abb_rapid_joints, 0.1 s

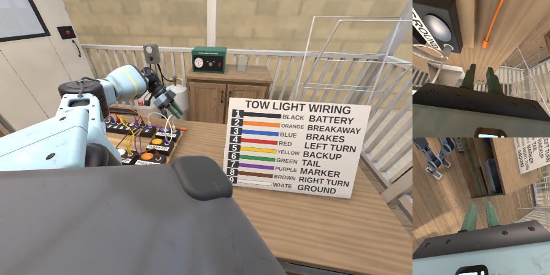R joints 128 82 -87 109 -54 84 67, 421 -347 1113, 10 57 -81, 57 63 52, 21. L joints 125 100 -110 55 -47 80 -92, 328 733 954, 49 -41 -77, 66 75 2, 26. Torso joints 436. Base. Head 63 39. Camera 137 76 1358, 35 69 -63, 89 -45 0
T_ROB_R: MoveAbsJ [128.1,82.1,-86.6,108.9,-54.5,83.5,67.5], vmax, fine, tool0;
T_ROB_R: g_MoveTo 21.1;
T_ROB_L: MoveAbsJ [125.2,99.7,-110.0,55.2,-46.8,80.3,-92.1], vmax, fine, tool0;
T_ROB_L: g_MoveTo 25.6;
Set_torso [436.0];
Set_base [0.0,0.0,0.0];
Set_head [63.1,39.1];

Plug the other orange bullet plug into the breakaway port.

T_ROB_R: MoveAbsJ [128.1,82.2,-86.6,108.9,-54.5,83.5,67.4], vmax, fine, tool0;
T_ROB_L: MoveAbsJ [122.6,96.5,-120.4,52.4,-34.9,73.9,-98.7], vmax, fine, tool0;
Set_base [-0.1,0.0,0.0];
Set_head [63.0,39.0];
